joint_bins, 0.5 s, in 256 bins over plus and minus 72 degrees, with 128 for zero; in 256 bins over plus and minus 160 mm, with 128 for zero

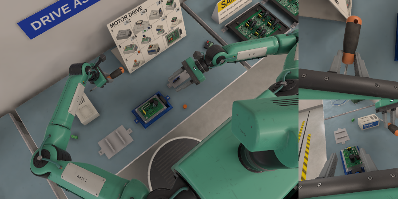R joints 37 66 -59 136 -88 30 -33, 401 -99 220, 16 89 -43, 98 -18 0, 52. L joints 71 33 -85 80 -82 63 -54, 661 97 101, -2 -48 -88, -100 6 -1, 26. Torso joints 733. Base. Camera 174 228 1064, 27 -22 -94, -62 -79 1

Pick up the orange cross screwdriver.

128 128 128 128 128 128 128 122 125 141 128 166 125 117 147 23 128 128 128 128
